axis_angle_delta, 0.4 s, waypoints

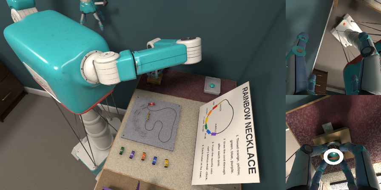R 410 -202 52, 1 1 -100, -63 -78 -1, 39, tips 0 -26 123, 26 0 123, 0 27 123, -27 0 123. L 269 112 343, 0 0 -100, 0 -100 0, 126, tips 0 73 123, 73 0 123, 0 -73 123, -73 0 123. Base. Camera -220 -668 841, 45 41 -79, 64 -76 -3

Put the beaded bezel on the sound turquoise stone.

right position: 0.3 -0.1 -0.4; rotation: 0.41 -0.19 -0.89 0.2; gripper: 2.5; thumb: 0.0 0.9 -0.3; index: -1.3 0.0 -0.5; middle: 0.0 -1.2 -0.4; ring: 1.4 0.0 -0.5
left position: 0.0 0.0 0.0
base: 0.0 0.0 0.0
